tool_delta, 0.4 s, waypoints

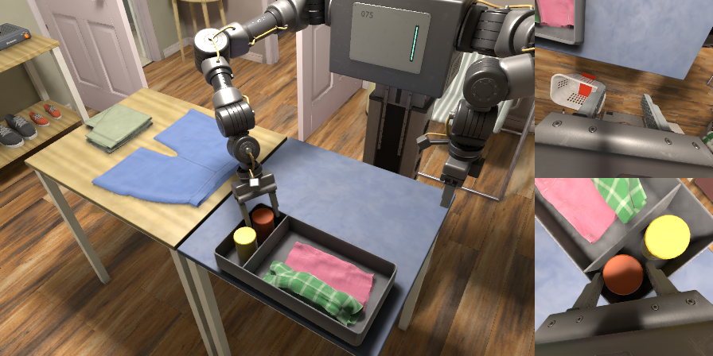R -71 840 765, 17 92 -35, -90 0 -44, 74. L 384 701 689, 0 100 0, 57 0 82, 63. Camera 913, -5 67 74, 100 7 0

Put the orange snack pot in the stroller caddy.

R504501467 L500500500
